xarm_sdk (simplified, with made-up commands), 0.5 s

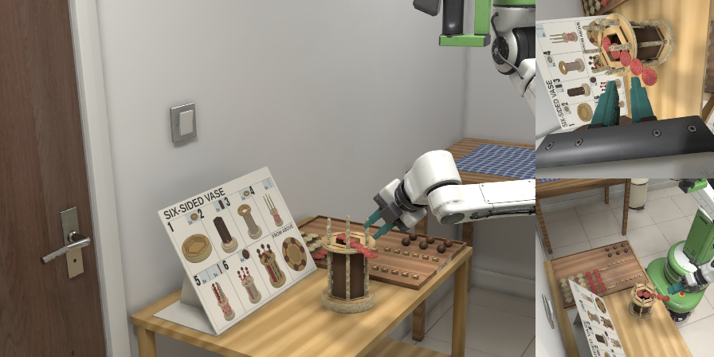R 545 384 225, 67 -29 -69, -71 3 -70, 20. Base. Camera 29 1780 774, 47 -84 -28, -88 -48 -3
arm.set_servo_cartesian([544.8, 383.8, 225.2, -134.4, -10.6, -103.4])
arm.set_gripper_position(180)
base.move(0.0, 0.0, 0.0)

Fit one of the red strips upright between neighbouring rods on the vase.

arm.set_servo_cartesian([526.6, 399.2, 202.9, -122.2, -3.9, -121.3])
arm.set_gripper_position(153)
base.move(0.0, 0.2, 0.0)
